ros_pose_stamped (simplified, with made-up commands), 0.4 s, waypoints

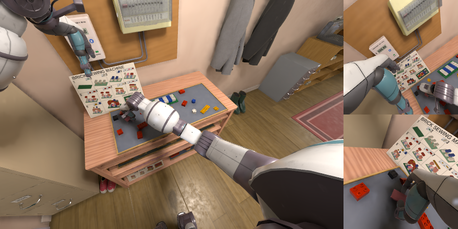R 751 83 794, 0 1 -100, 85 52 1, 13, tips 24 34 133, 26 80 135, 9 54 86. L 688 129 1249, 0 0 -100, -100 0 0, 119, tips 22 14 152, 30 -130 154, 6 -130 154. Camera 150 -25 1497, 59 -21 -78, -33 -94 0
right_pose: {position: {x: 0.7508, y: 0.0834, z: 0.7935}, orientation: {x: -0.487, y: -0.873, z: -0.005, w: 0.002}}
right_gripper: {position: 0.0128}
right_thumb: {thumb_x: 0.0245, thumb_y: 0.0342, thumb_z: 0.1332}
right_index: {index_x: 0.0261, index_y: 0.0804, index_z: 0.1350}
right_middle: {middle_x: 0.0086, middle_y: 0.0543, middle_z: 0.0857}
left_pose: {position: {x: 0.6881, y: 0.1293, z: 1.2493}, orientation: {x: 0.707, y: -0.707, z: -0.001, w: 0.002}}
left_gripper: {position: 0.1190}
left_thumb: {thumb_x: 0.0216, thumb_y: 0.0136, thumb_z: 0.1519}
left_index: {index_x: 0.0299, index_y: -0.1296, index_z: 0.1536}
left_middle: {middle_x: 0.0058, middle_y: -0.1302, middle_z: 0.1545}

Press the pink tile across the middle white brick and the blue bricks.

right_pose: {position: {x: 0.7673, y: 0.0303, z: 0.8223}, orientation: {x: -0.394, y: -0.919, z: -0.004, w: 0.002}}
right_gripper: {position: 0.0000}
right_thumb: {thumb_x: 0.0244, thumb_y: 0.0407, thumb_z: 0.1313}
right_index: {index_x: 0.0269, index_y: 0.0733, index_z: 0.1329}
right_middle: {middle_x: 0.0086, middle_y: 0.0552, middle_z: 0.0812}
left_pose: {position: {x: 0.6882, y: 0.1290, z: 1.2490}, orientation: {x: 0.707, y: -0.707, z: -0.001, w: 0.002}}
